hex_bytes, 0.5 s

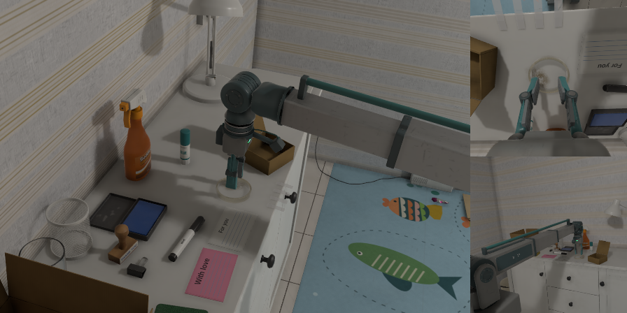R 47 775 1006, 0 100 0, -30 0 -95, 35. Camera 1619, 4 58 81, 100 -6 0

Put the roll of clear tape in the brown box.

7FF8008CD800800800637
